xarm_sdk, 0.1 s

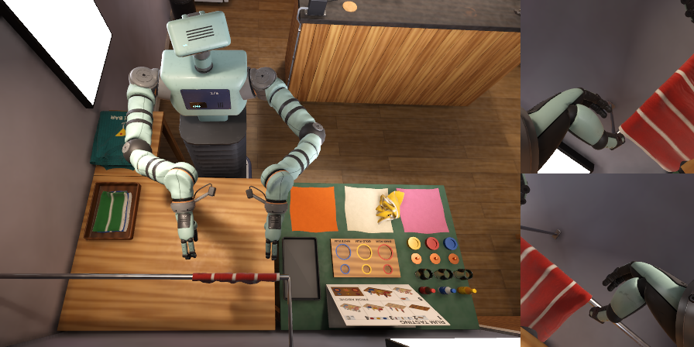R 659 -5 657, 46 8 -88, 89 -5 46, 41, tips 13 12 104, 18 66 106, 3 66 105. L 671 213 656, 47 -2 -88, -88 5 -47, 41, tips 12 -12 104, 18 -66 105, 3 -66 106. Base. Camera 769 144 1495, -37 6 -93, 4 100 4
right.set_servo_cartesian([659.5, -5.0, 656.9, 152.8, -5.6, 89.6])
right.set_gripper_position(437)
right.move_thumb(12.5, 12.3, 104.4)
right.move_index(18.1, 66.5, 105.5)
right.move_middle(3.5, 66.2, 105.5)
left.set_servo_cartesian([670.8, 213.3, 656.1, -152.1, 0.2, -93.1])
left.set_gripper_position(430)
left.move_thumb(12.4, -12.5, 104.2)
left.move_index(18.2, -65.8, 105.1)
left.move_middle(3.0, -66.0, 105.5)
base.move(0.0, 0.0, 0.0)

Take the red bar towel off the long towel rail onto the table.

right.set_servo_cartesian([671.2, -5.3, 654.5, 151.5, -6.4, 90.2])
right.set_gripper_position(438)
right.move_thumb(12.7, 12.8, 104.4)
right.move_index(18.0, 65.9, 105.5)
right.move_middle(3.5, 66.3, 105.5)
left.set_servo_cartesian([684.1, 215.3, 654.3, -152.1, 0.3, -93.1])
left.set_gripper_position(434)
left.move_thumb(12.5, -12.6, 104.2)
left.move_index(18.1, -65.5, 105.1)
left.move_middle(3.0, -65.6, 105.5)
base.move(0.0, 0.1, 0.0)
